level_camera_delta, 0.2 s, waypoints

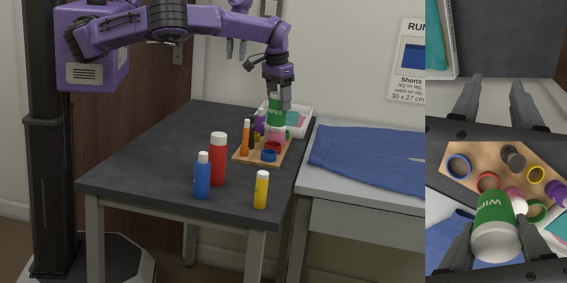R 221 356 1342, 18 98 9, -46 0 89, 55. L 108 305 1787, 0 100 0, -89 0 45, 40. Base. Camera 517, 2 34 94, 100 -7 0

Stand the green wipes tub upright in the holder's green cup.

R515500549500498500497 L500500500500500498500 B500500500
